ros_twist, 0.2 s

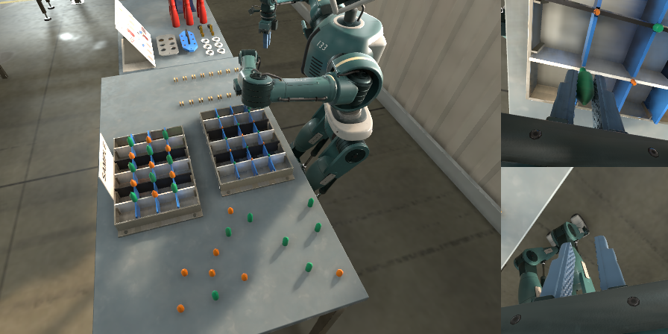R 267 -358 171, 0 0 -100, -38 -93 0, 24. L 365 2 99, 0 0 -100, 97 24 0, 17. Base. Camera 398 1015 898, -3 -65 -76, -100 4 0

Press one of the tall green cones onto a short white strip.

right_twist: {linear: {x: 0.000, y: 0.000, z: 0.000}, angular: {x: 0.00, y: 0.00, z: 0.00}}
right_gripper: {position: 0.024}
left_twist: {linear: {x: 0.002, y: -0.009, z: -0.028}, angular: {x: 0.00, y: 0.00, z: 0.00}}
left_gripper: {position: 0.000}
cmd_vel: {linear: {x: 0.000, y: 0.000}, angular: {z: 0.00}}
